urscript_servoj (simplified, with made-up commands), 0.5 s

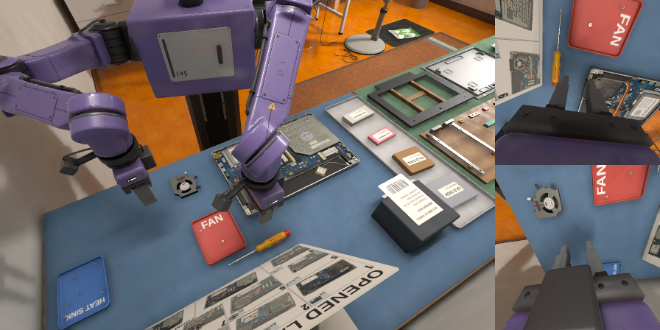R joints 102 36 89 93 -41 -117 -16, 520 -130 923, 0 0 -100, 92 38 0, 32. L joints 135 -2 20 78 5 -70 155, 574 114 879, -1 0 -100, -93 -38 1, 34. Torso joints 631. Base. Camera 848 76 1390, -62 4 -78, 11 99 -4
right: servoj([1.7775, 0.6346, 1.5467, 1.6286, -0.7132, -2.0404, -0.2824])
right: rq_move(167)
left: servoj([2.3588, -0.0324, 0.3473, 1.3568, 0.0878, -1.2300, 2.6993])
left: rq_move(162)
set_torso([0.631])
set_base([0.000, 0.000, 0.0000])

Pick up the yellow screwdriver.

right: servoj([1.7774, 0.6343, 1.5465, 1.6282, -0.7120, -2.0408, -0.2825])
left: servoj([2.0890, -0.0885, 0.3378, 0.9719, 0.1079, -1.3525, 2.6779])
set_base([0.000, 0.000, -0.0002])
